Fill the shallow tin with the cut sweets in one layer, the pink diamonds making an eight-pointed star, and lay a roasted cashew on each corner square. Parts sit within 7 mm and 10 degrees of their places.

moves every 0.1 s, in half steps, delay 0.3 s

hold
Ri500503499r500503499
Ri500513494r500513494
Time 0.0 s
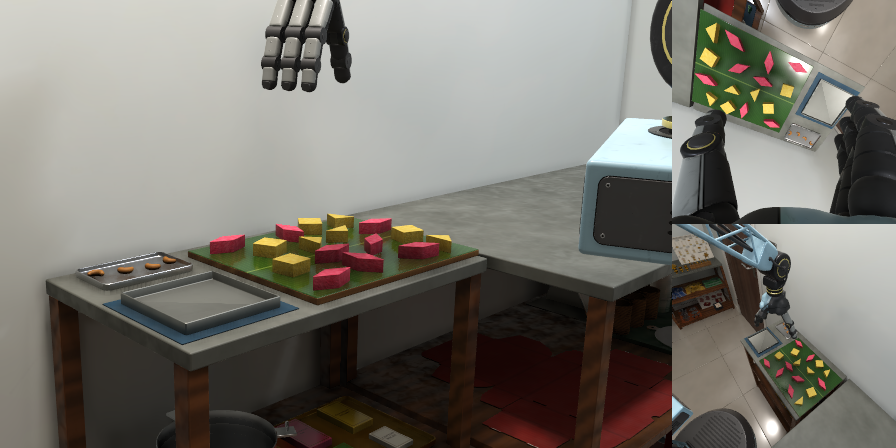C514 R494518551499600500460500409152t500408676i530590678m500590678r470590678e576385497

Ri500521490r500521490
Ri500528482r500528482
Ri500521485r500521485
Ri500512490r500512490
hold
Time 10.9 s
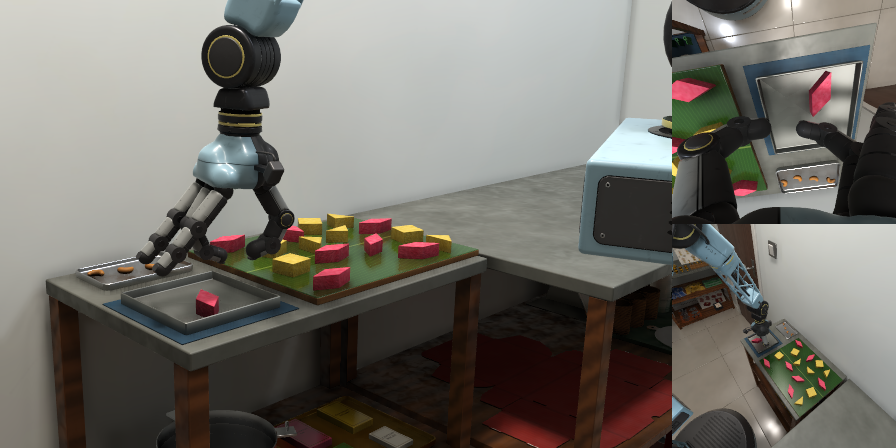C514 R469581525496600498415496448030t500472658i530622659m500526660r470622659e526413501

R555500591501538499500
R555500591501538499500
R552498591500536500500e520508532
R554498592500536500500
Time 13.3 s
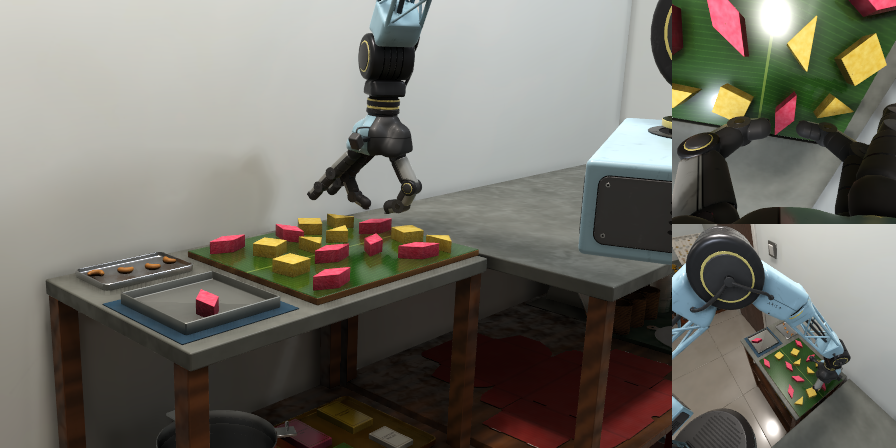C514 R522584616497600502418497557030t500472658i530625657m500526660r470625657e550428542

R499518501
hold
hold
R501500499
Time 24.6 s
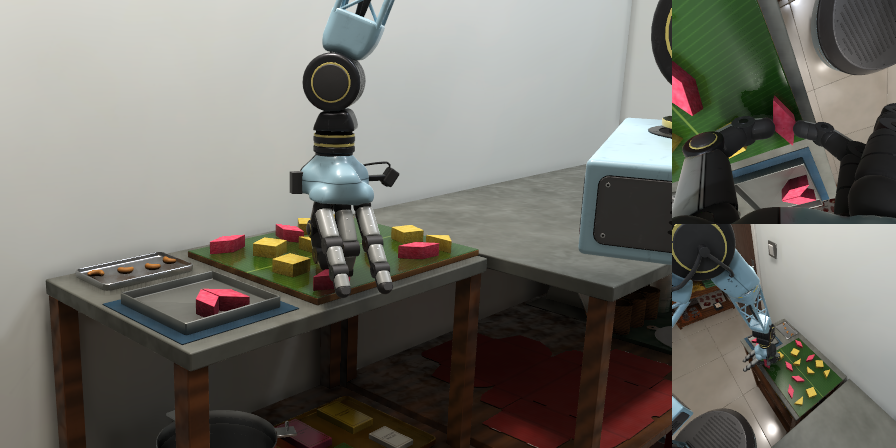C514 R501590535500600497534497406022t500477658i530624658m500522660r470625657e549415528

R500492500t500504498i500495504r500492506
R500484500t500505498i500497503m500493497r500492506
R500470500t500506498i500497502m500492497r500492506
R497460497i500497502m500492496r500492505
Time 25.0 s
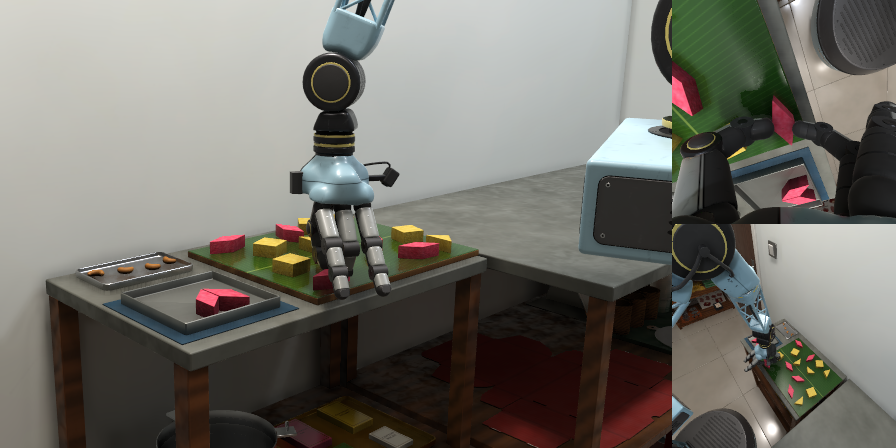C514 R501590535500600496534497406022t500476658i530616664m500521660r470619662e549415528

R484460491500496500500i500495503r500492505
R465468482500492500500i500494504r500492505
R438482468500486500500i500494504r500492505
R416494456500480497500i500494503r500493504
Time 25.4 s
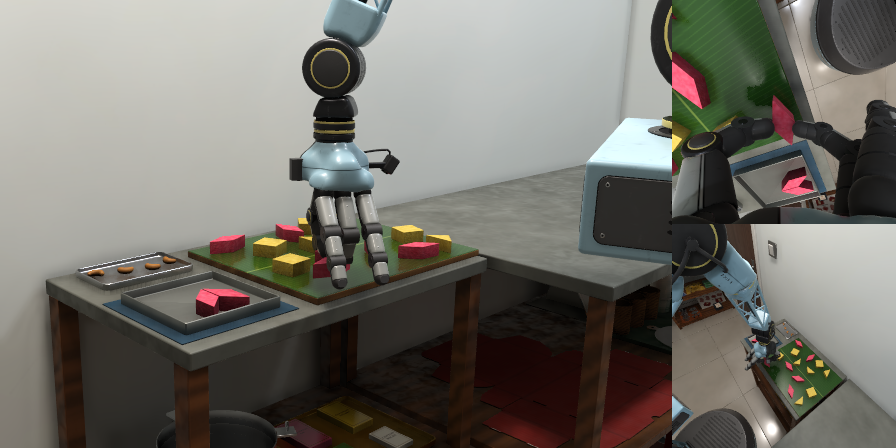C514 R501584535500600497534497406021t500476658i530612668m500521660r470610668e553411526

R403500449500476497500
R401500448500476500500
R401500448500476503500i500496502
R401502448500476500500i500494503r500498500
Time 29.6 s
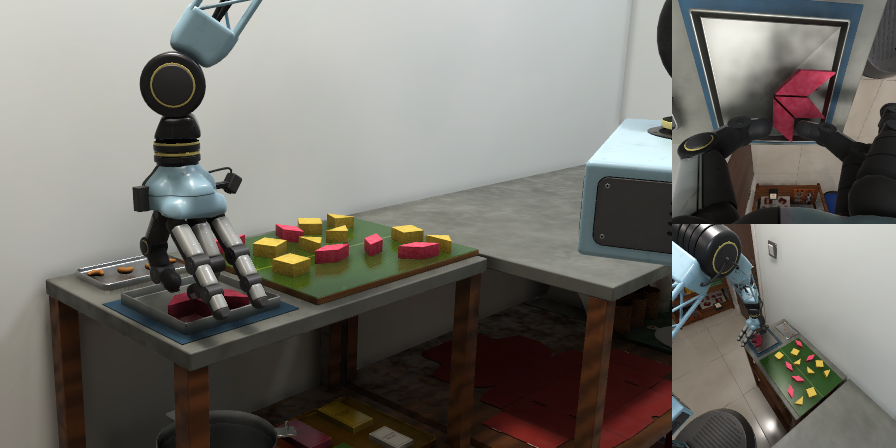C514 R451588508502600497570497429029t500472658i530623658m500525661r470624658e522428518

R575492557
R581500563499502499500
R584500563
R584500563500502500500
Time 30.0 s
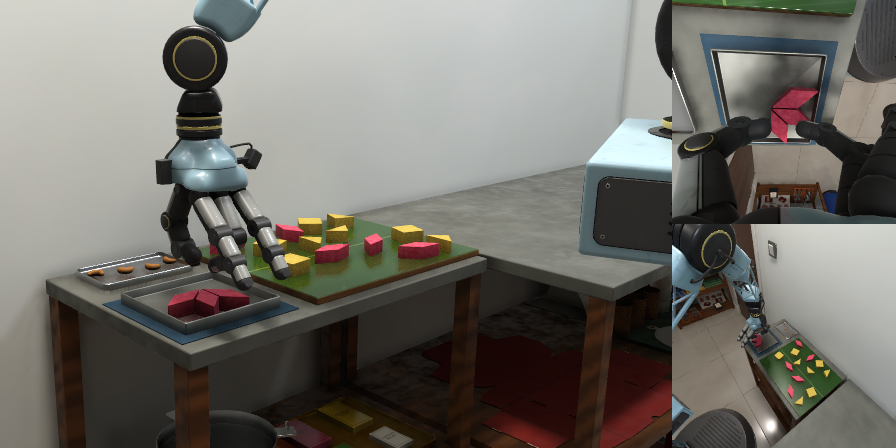C514 R460581515502600498569497428029t500472658i530624657m500525661r470624657e531421520

R582500561500504500500
R582500561
R582500564
R582500564500502500500
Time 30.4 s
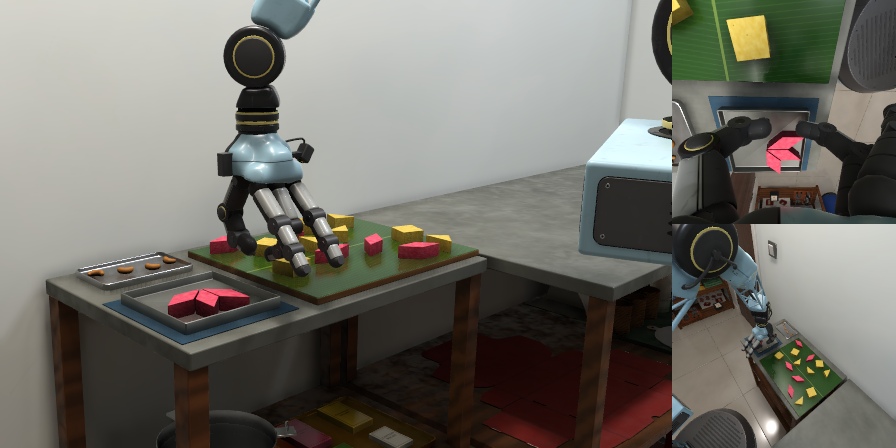C514 R477581529501600497569497427029t500472658i530625657m500525661r470624657e544417527

R584500563501504499500
R582500561
R581500560499502499500
R581500563499504499500
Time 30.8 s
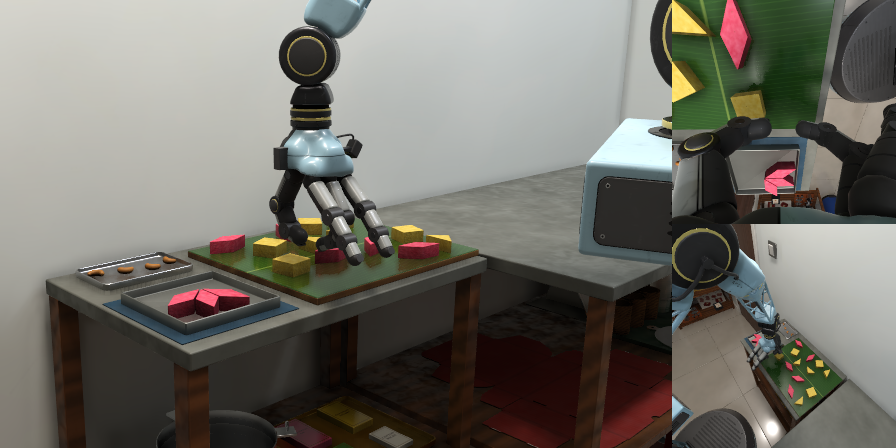C514 R495581542501600497567497426029t500472658i530625657m500525661r470624657e557415533

R582500564
R582500561500502500500
R581500560500502500500
R579502561501504499500
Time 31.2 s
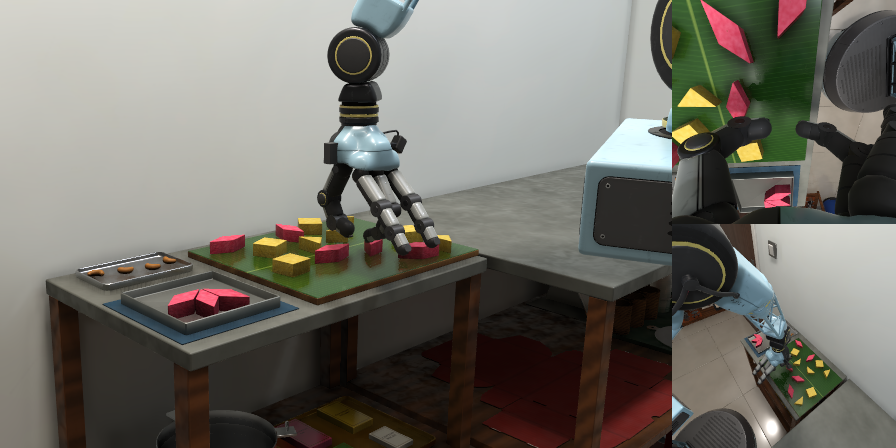C514 R513581556502600497566496425029t500472658i530625657m500525661r470624657e571414538

R568506551
R548516536
R529518521
hold
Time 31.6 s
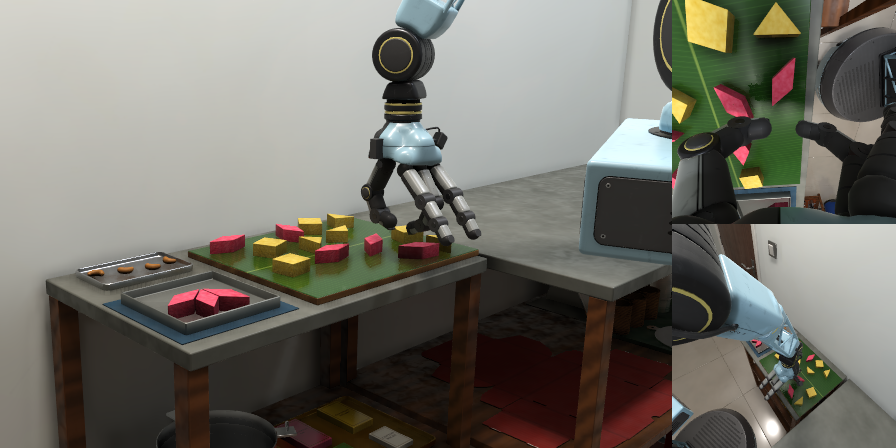C514 R531581570502600497564497423029t500472658i530625657m500525661r470624657e585414542

R501500501
hold
hold
R497512503
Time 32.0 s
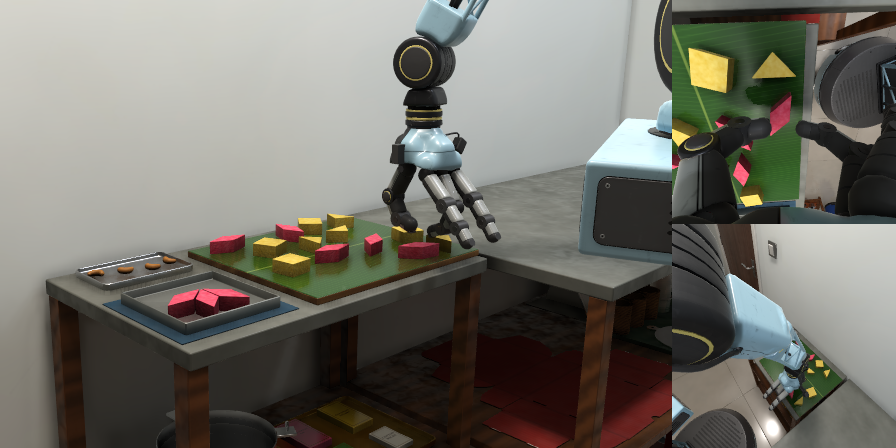C514 R538584575502600497564496423029t500472658i530625657m500525661r470624657e589416545

R496524504500500503500
R496528504
R499522501
R499512499
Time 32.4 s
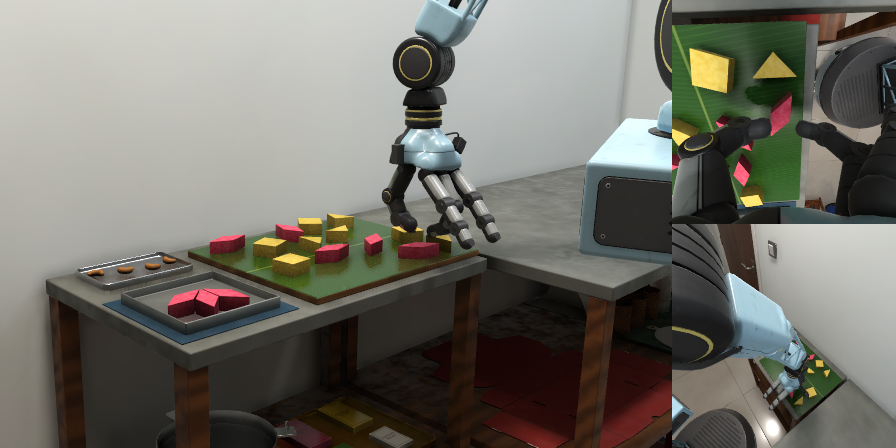C514 R538585576502600497564497423029t500472658i530625657m500525661r470624657e588417545

hold
hold
hold
Rt500504500m500496500
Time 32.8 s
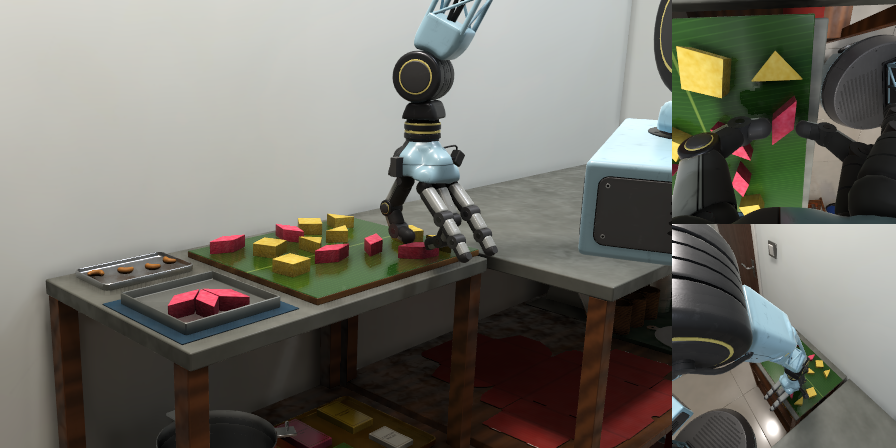C514 R538590576501600497564497423029t500472658i530625657m500525661r470624657e587420548

Rt500505500m500494500
Rt500505500
Rt500504500m500494500
Rt500500499i500500501m500497498
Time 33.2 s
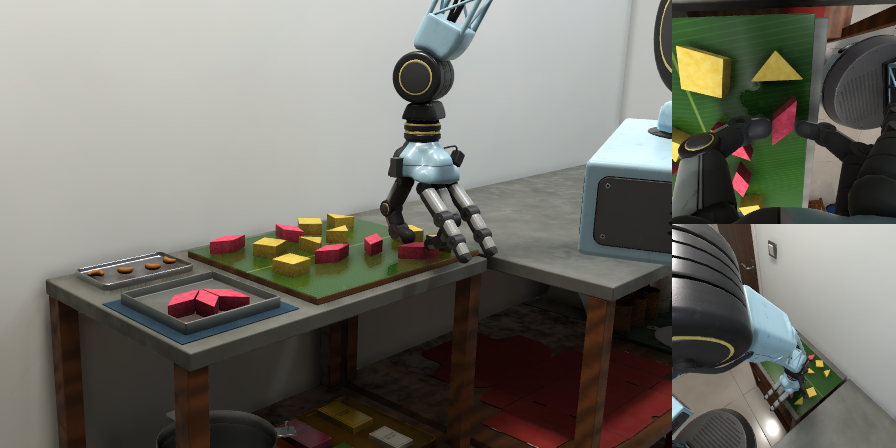C514 R538590576501600497564497423027t500474658i530625657m500523661r470624657e587420548

Rt500501498i500497503m500495497r500496503
R500498500i500494505m500495497r500493506
R500490500t500504498i500493506m500494497r500493506
R500476500i500492506r500492506
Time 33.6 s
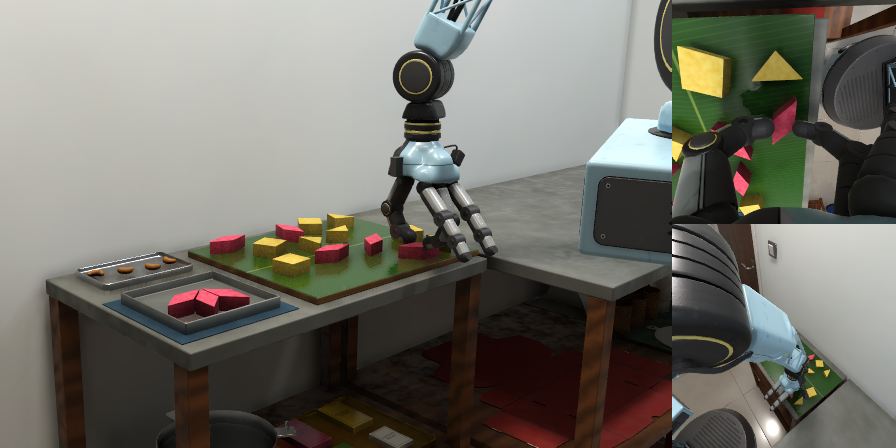C514 R538590576501600497564497423022t500476659i530625657m500520661r470624657e587420548

R500464500t500505498i500492506m500493497r500492506
R493458493t500506498i500492506m500492497r500492506
R479460484i500492505r500492505
R456472468500498500500i500492505r500492505
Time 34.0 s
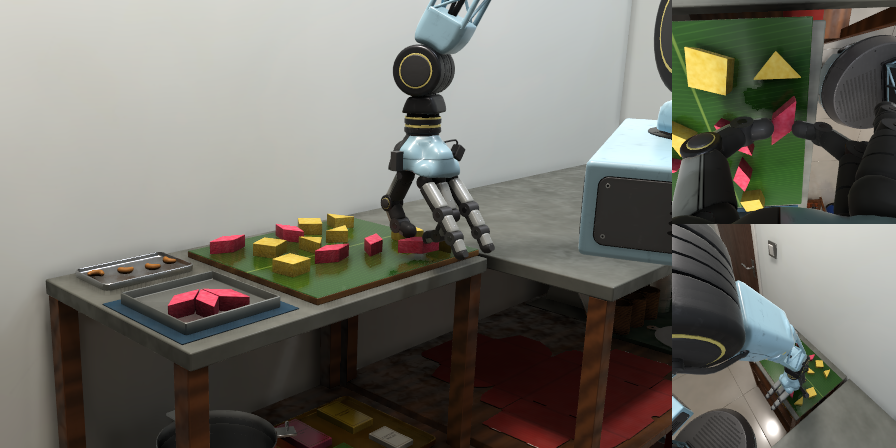C514 R537586576501600498564497423021t500475658i530617663m500520660r470616664e588418547

R435488452i500492505r500492505
R421498441499496499500t500505497i500492505r500492505
R415500439i500492505r500493504
R414500438500496500500i500493504
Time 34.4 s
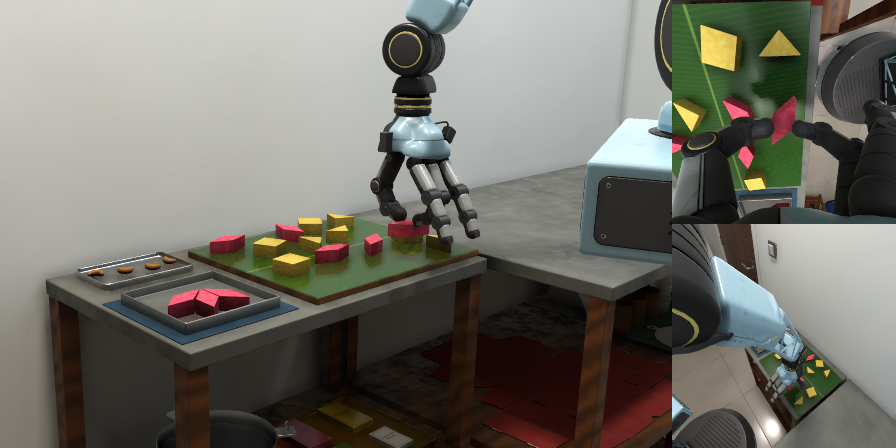C514 R531579571501600498564498424021t500476658i530607670m500520661r470606671e587413542

R412500436e425500475
R412500436500498500500e427502474
R412500436500496500500m500491496r500498501
R414500438
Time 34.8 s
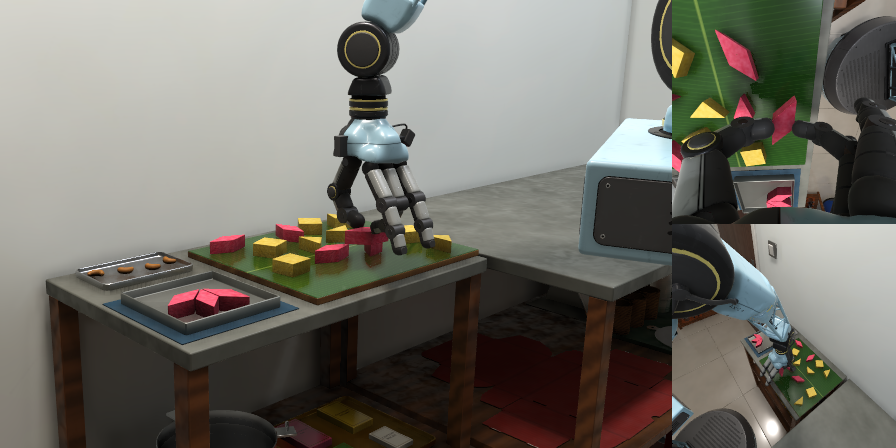C514 R512579557502600497566497425021t500476658i530599675m500520661r470599675e574413538

R414498438500496500500
R412500436
R412500436500498500500
R414502438500498500500
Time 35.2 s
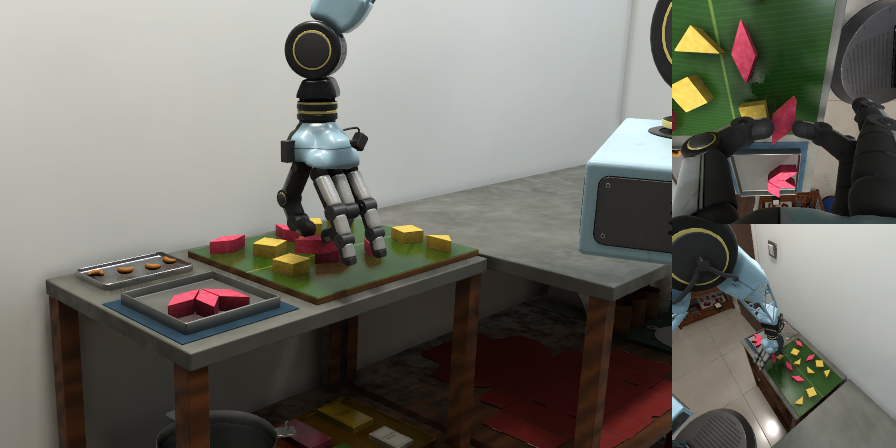C514 R493579543502600498568497427021t500476658i530597676m500520661r470597676e558414533

R416510437500496500500
R428518448
R447520463500498503500
R471516479
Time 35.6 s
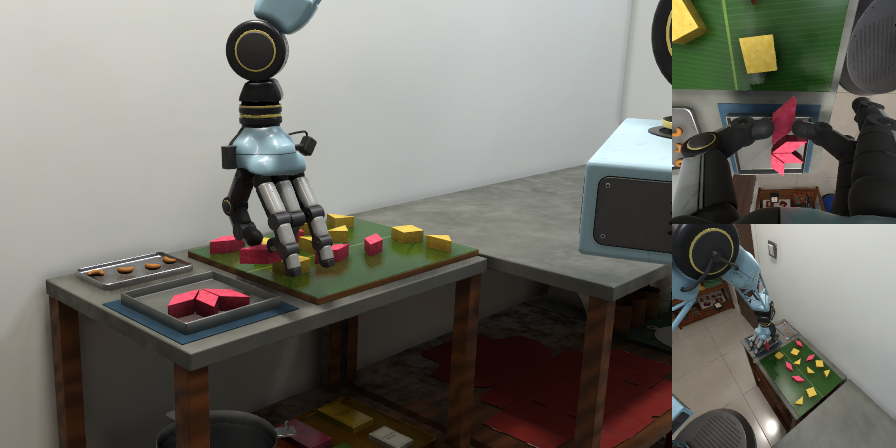C514 R474580529503600497569496428021t500476658i530597676m500520661r470597676e544417527

R490508491
R499502499
hold
hold
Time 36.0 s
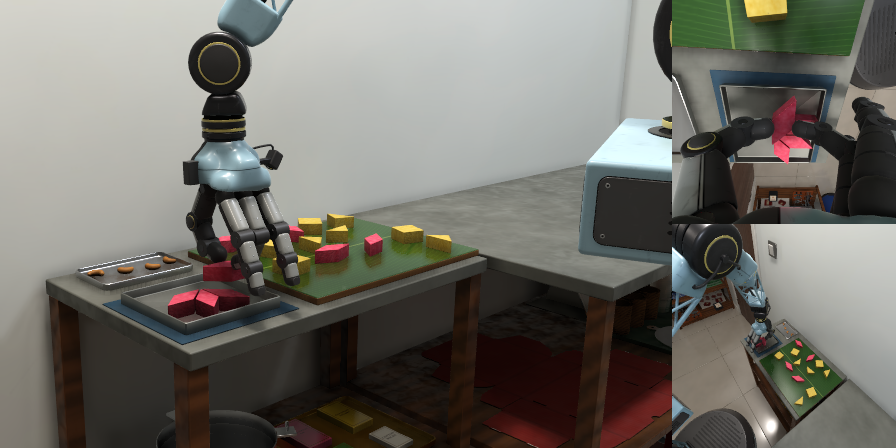C514 R464584522502600498570497429021t500476658i530597676m500520661r470597676e535422524

R500506500
R501512501
R501512501
R503510500
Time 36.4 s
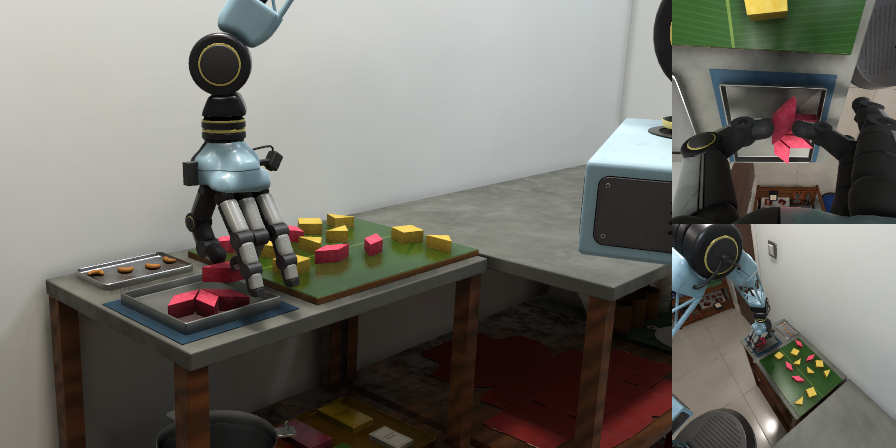C514 R464584522502600498570497429021t500476658i530597676m500520661r470597676e534422524

R501510499
R501510499
R500512500
R500514500
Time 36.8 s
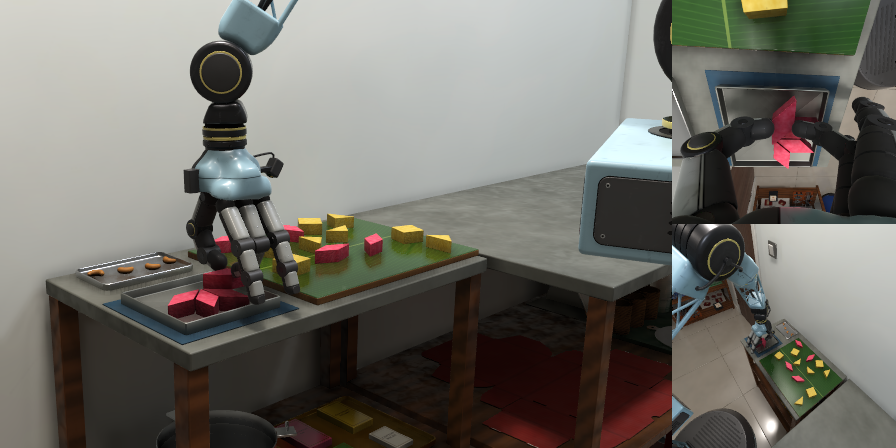C514 R465586522502600497570497429021t500476658i530597676m500520661r470597676e533424525

R500514500
R500514497
hold
hold
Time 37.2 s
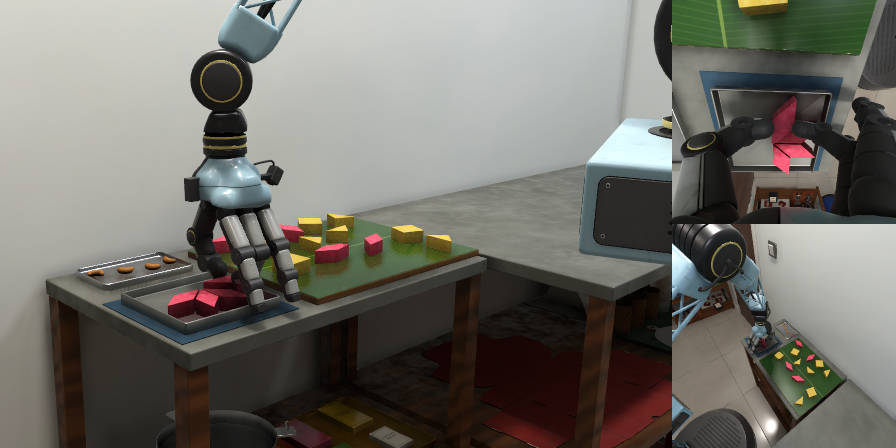C514 R465589522502600498570497429021t500476658i530597676m500520661r470597676e532426525

hold
hold
Rt500504498m500493497
Rt500501499m500498499
Rt500499500m500501500
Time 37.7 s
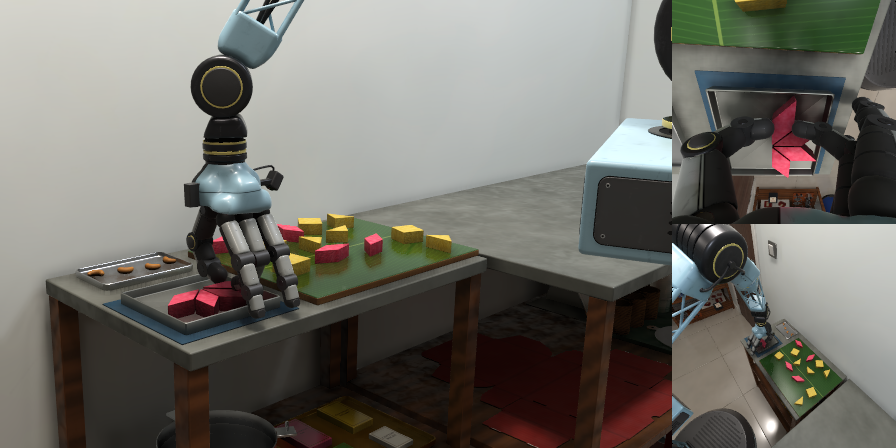C514 R465591522502600498570497429021t500476658i530597676m500520661r470597676e531427525

hold
Rt500498500m500502500
Rt500497500i500509495m500504500r500509495
Rt500497500i500516491m500505500r500516490
Ri500516490r500516490
Rt500499500i500514490r500516489
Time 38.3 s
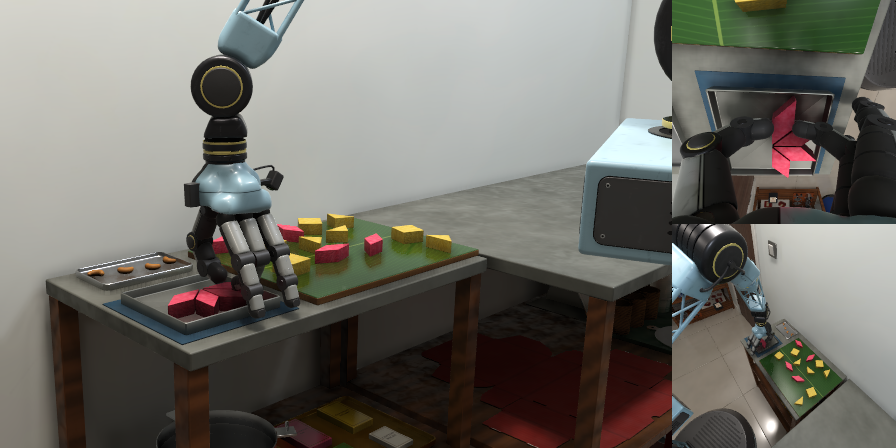C514 R465591522502600498570497429023t500475658i530597676m500521661r470597676e531427525

Ri500507494r500513490
R500498500i500508494m500500499r500511492
R500484500
R500468503
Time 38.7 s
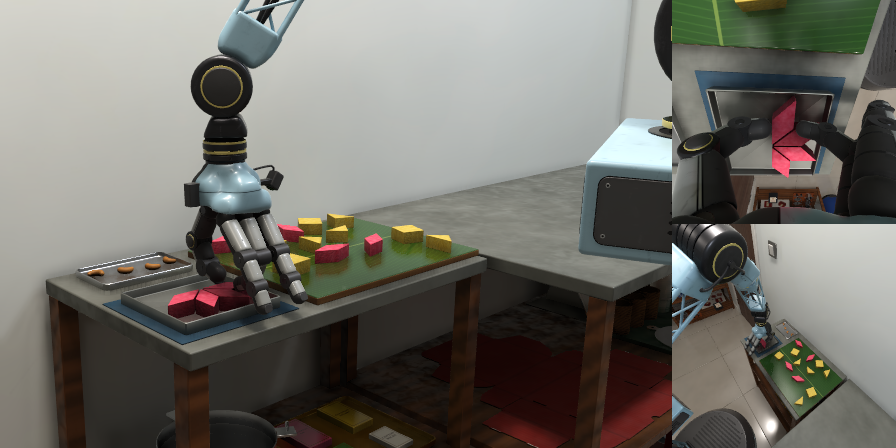C514 R465591522502600498570497429030t500472658i530612668m500525661r470613666e531427525

R499458516500502500500i500505496r500501499
R496458531500508500500i500505495
R493472558500514500500i500505495
R491490578499518499500
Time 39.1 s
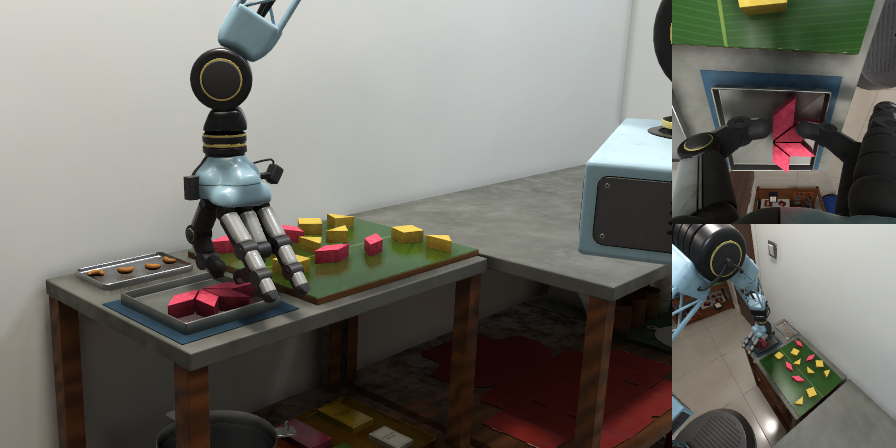C514 R465587522502600498570497429030t500472658i530619662m500525660r470624657e533424525

R490500588499520499500
R487500591500522500500
R487498591501522501500
R489500593501522501500
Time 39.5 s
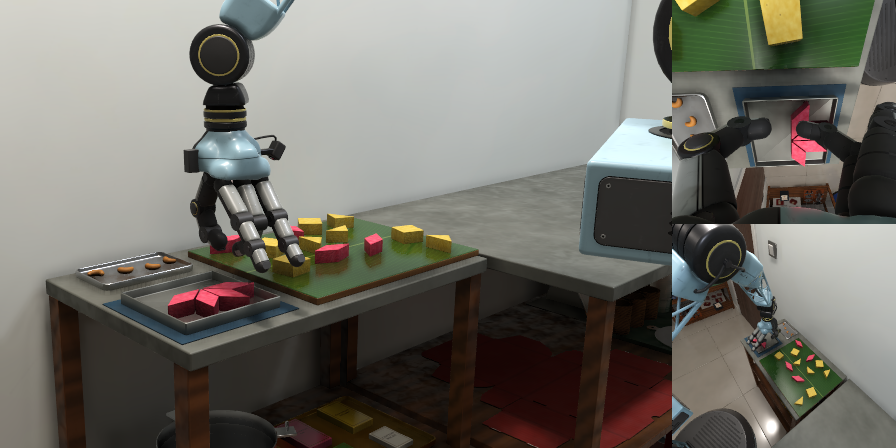C514 R463581534502600497563497423030t500472658i530620661m500525660r470624657e538424529

R489500593500520500500
R489500593500520500500
R487502591503516500500
R488504584503510500500
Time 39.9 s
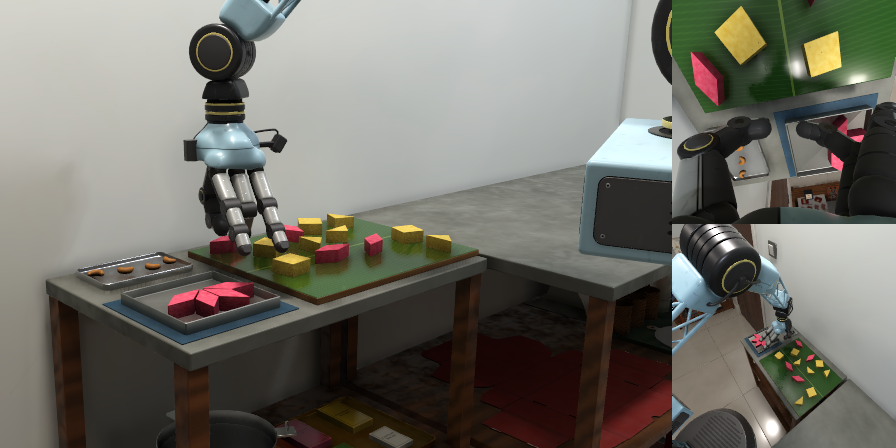C514 R461581554501600497549496413030t500472658i530620661m500525660r470624657e540430536

R490512564
R495518544
R498514520
R499504504
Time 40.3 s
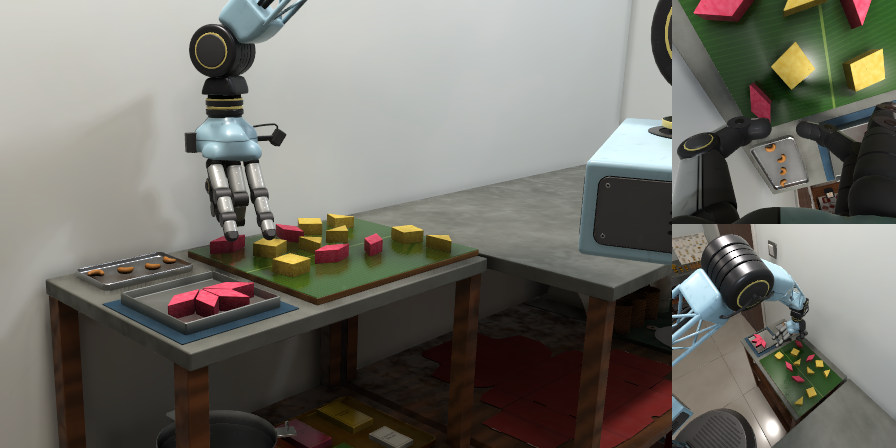C514 R458581573502600496539496408030t500472658i530620662m500525660r470624657e540438542

hold
hold
R499512501500502500500
R497524503499502501500
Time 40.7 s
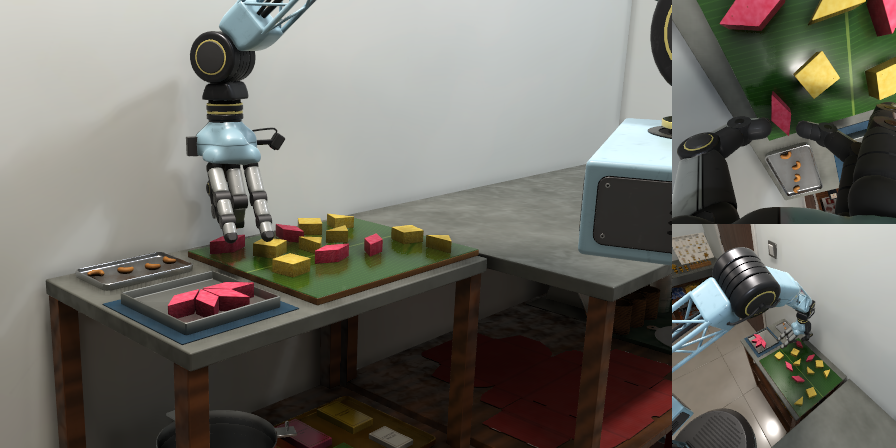C514 R458584579502600497539496408030t500472658i530620662m500525660r470624657e540442545

R497528503
R500522503
R500512500
hold
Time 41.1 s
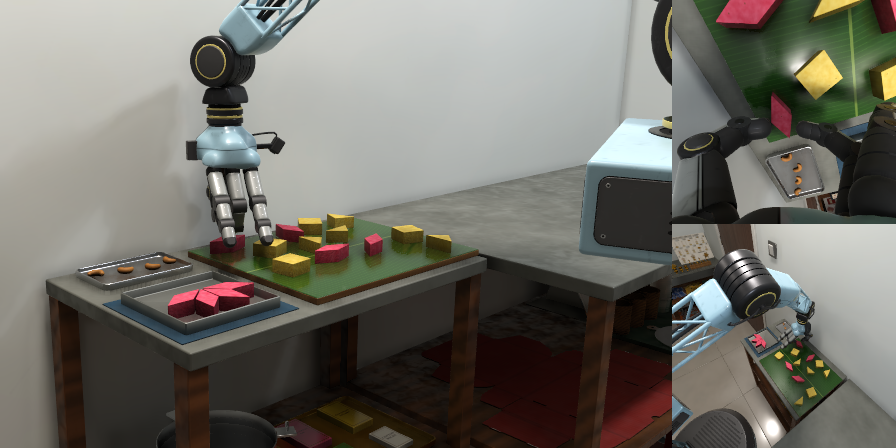C514 R457587579501600496538496408030t500472658i530620662m500525660r470624657e539444546

hold
hold
Rt500504500m500497500
Rt500505500m500495500
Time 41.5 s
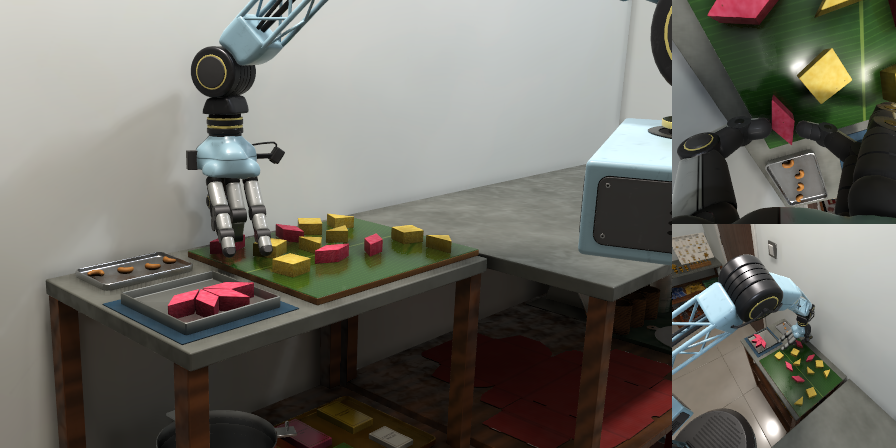C514 R457590580501600496538496407030t500472658i530620662m500525660r470624657e538446546

Rt500505500
Rt500504500m500495500
Rt500503500m500495500
Rt500499499i500505496m500498499r500499501
Rt500501498i500502498m500495497r500495504
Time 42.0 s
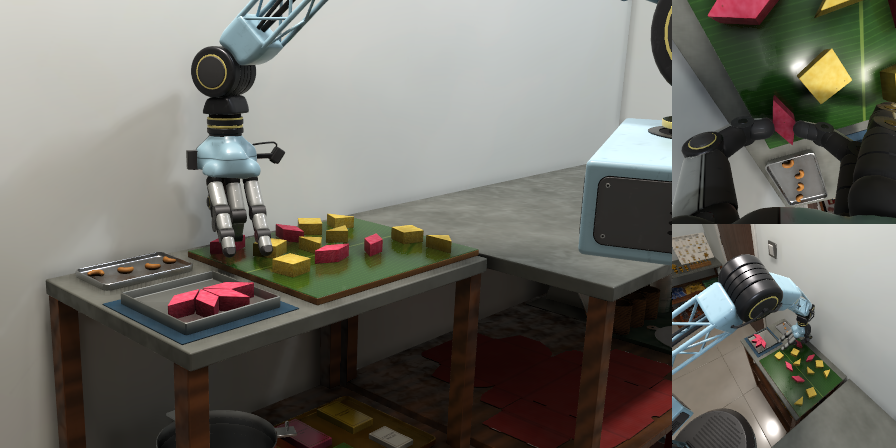C514 R457590580501600496538496407022t500476658i530620662m500522660r470624657e539446546

Ri500499501r500493506
R500496500t500504498i500496503m500494498r500492506
R500488500i500496503m500494498r500492506
R500476500t500505498i500495504m500493497r500492506
R500464500t500506498i500492505m500492497r500492505
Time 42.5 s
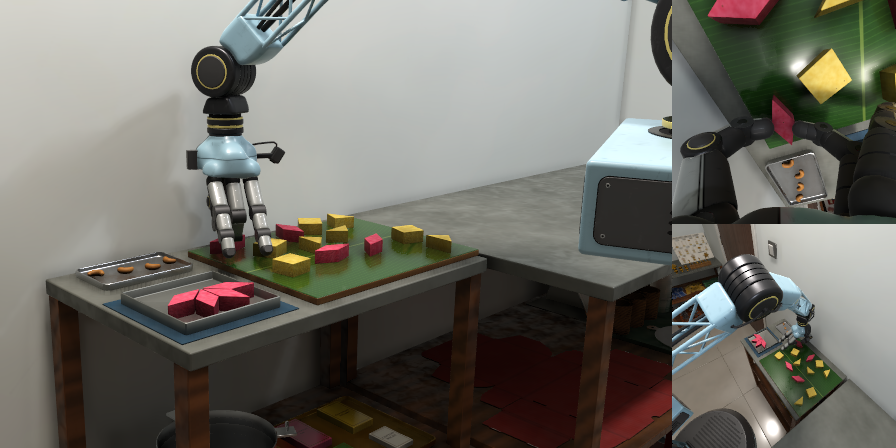C514 R457590580501600496538496407022t500475658i530619662m500520660r470621660e539446546

R498458490i500492505r500492505
R494460473i500494504m500492496r500492505
R490472448500502500500i500492505r500492505
R485486421500506500500i500492505m500491496r500492505
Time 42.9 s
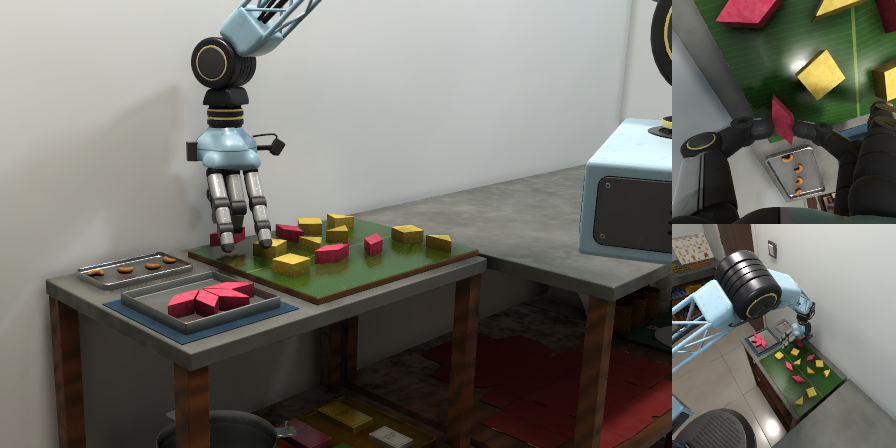C514 R457585580501600497538497407021t500476658i530614666m500520660r470612667e540443545

R483496403500512500500i500494503r500492504
R481500396500516497500
R482500395500520497500i500498501r500496502
R482500395500522500500i500496502r500497501
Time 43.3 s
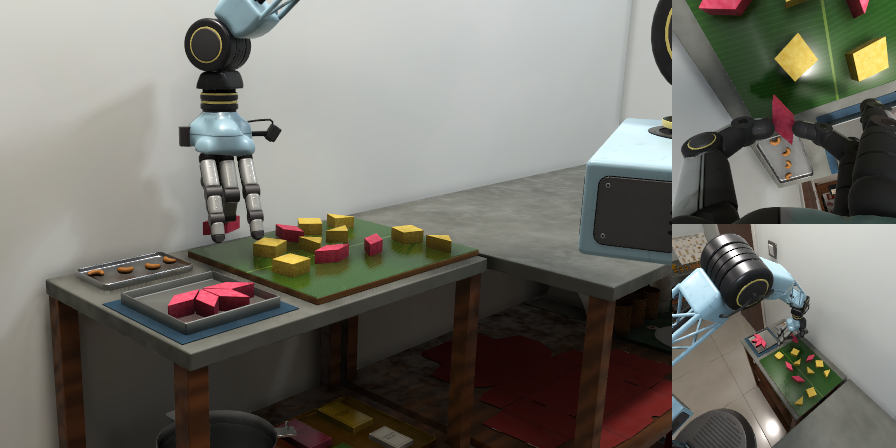C514 R455579569500600497536497407021t500476658i530604672m500520660r470602673e539436540

R481498396500522500500
R481498396499520499500
R481504396499520499500
R481510399500520500500
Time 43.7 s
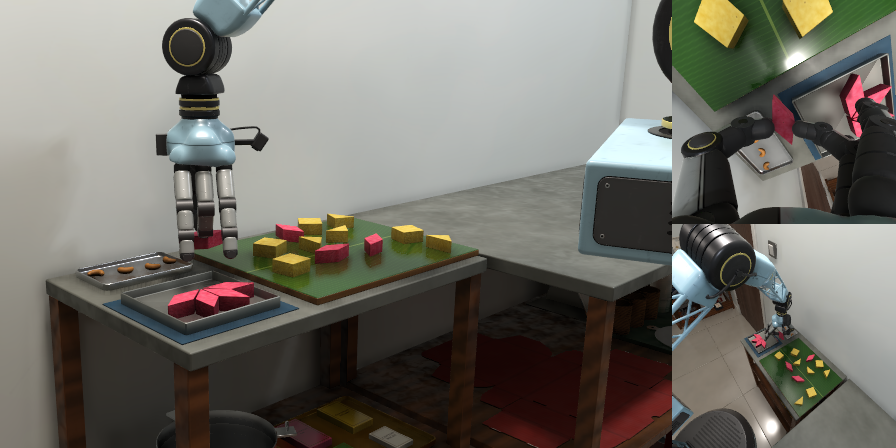C514 R451579546500600497522497402021t500476658i530600674m500520660r470596676e532429528

R485516413500518500500i500498500
R487520437500514500500
R494518465
R499508486499502499500
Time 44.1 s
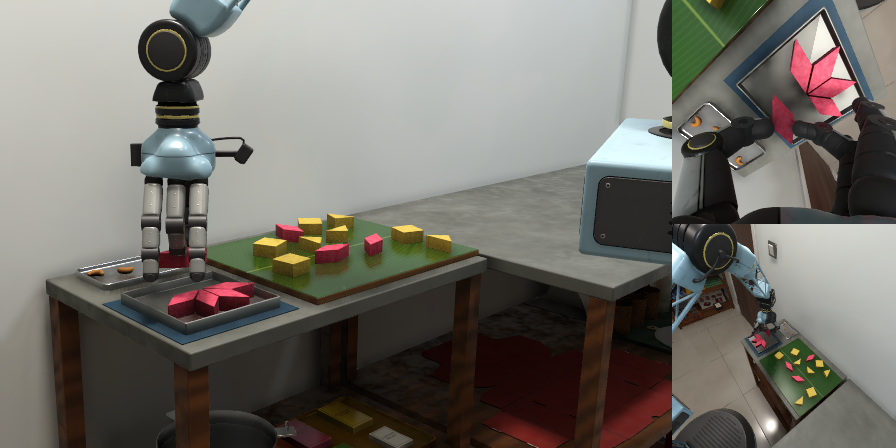C514 R447580524500600497506497400021t500476658i530597676m500520660r470594676e524425516

hold
hold
hold
Ri500506497r500506497
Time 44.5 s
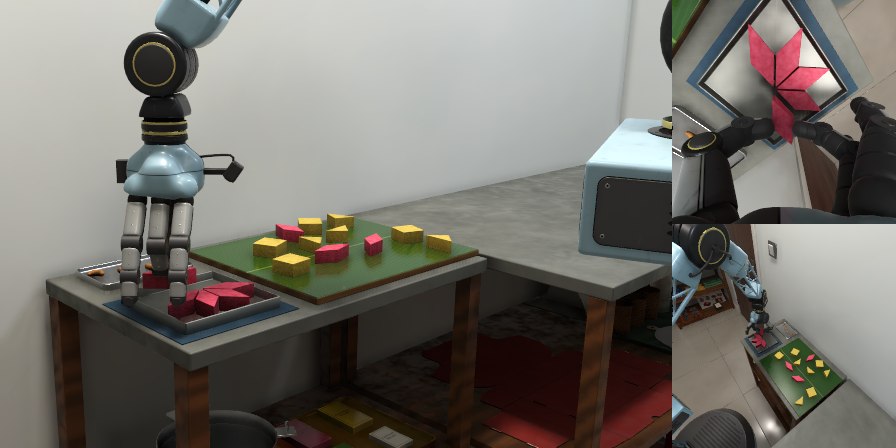C514 R445584514500600497499497400021t500476658i530595676m500520660r470595676e520425511

hold
hold
R500500500i500506497r500506497
Ri500506497r500506497
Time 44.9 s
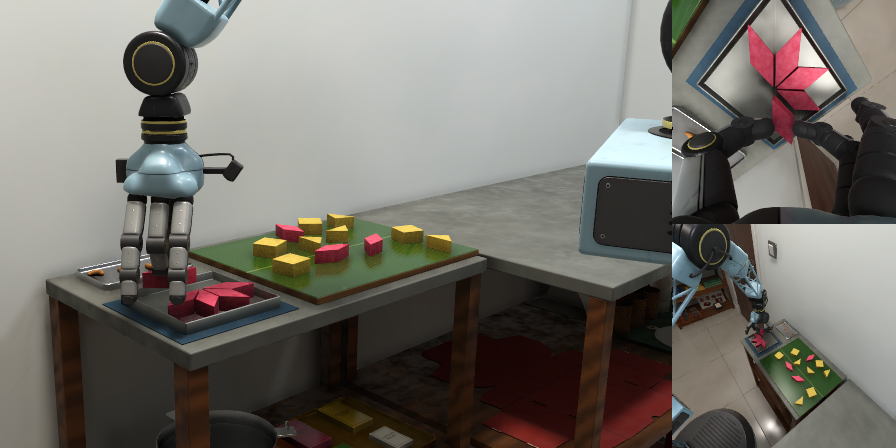C514 R445584514501600497499497400021t500476658i530597675m500520660r470597675e520425511

hold
Ri500505497r500505497
Ri500505497r500505497
hold
R500500500
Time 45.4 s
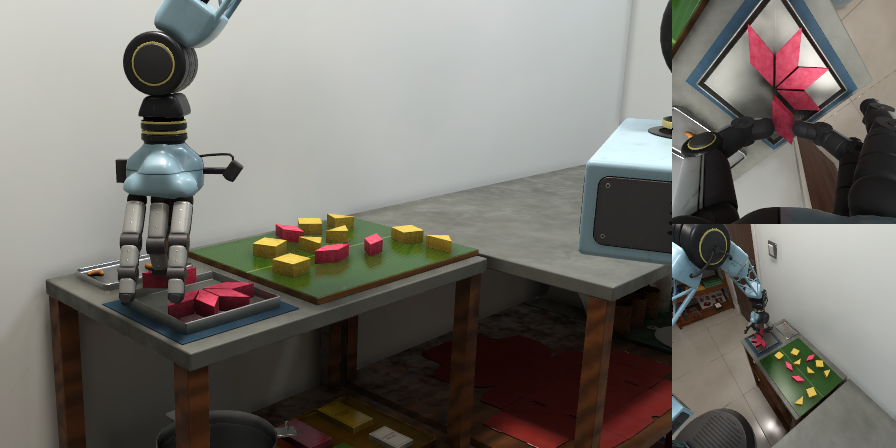C514 R445584514501600497499497400021t500476658i530607670m500520660r470606670e520425511

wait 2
R500506500500500503500
R500514500
R500514500
R500512500
R501510499
R501510499
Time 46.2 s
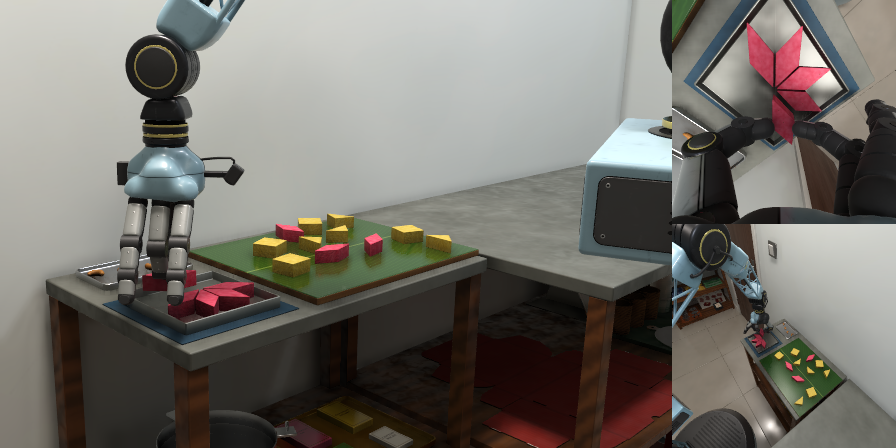C514 R445585514499600497499497400021t500476658i530610668m500520660r470609668e519426511

R501512499
R501514499
R501514499
R501512499
